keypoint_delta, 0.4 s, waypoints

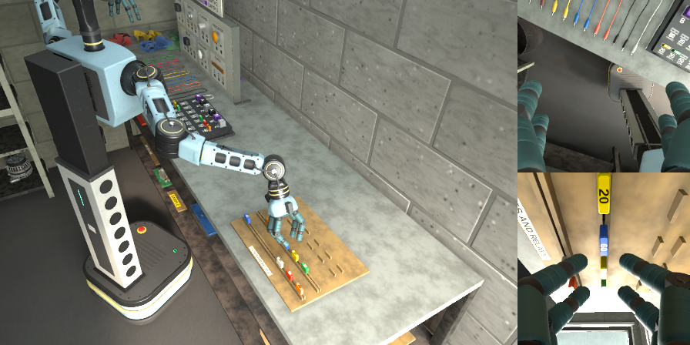R 100 903 815, 22 89 -40, 87 0 49, 29, tips 19 -23 131, 19 22 131, -19 22 131, -19 -22 131. L -570 567 1775, 0 100 0, 82 0 -58, 112, tips 19 66 131, 19 -66 131, -19 -66 131, -19 66 131. Base. Camera 1828, 1 63 78, 100 -1 0

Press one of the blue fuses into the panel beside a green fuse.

R501514499507500505490500495t500505500i500495500m500495500r500505500 L500500500 B500500500
